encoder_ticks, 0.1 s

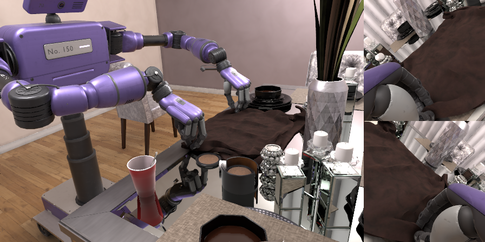R joints 82 11 -88 93 42 -78 73, 786 93 32, 0 0 -100, 98 21 0, 2, tips 30 71 215, 41 100 218, 10 97 217, -18 75 98, -39 73 89. L joints 79 76 -85 103 70 -45 22, 771 599 31, 0 1 -100, -98 20 0, 5, tips 30 -69 214, 41 -100 218, 11 -99 217, -18 -75 98, -39 -73 89. Torso joints 394. Camera 1415 -779 568, -57 74 -37, 81 58 -8
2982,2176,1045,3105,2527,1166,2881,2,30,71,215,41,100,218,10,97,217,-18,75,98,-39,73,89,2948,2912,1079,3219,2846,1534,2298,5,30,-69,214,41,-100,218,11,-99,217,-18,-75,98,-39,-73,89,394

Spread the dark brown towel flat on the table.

2994,2174,1058,3092,2543,1161,2863,0,29,88,209,39,89,215,10,88,213,-17,75,98,-37,72,90,2961,2903,1091,3207,2865,1513,2282,0,29,-86,208,39,-91,215,10,-92,213,-17,-75,98,-37,-72,90,394
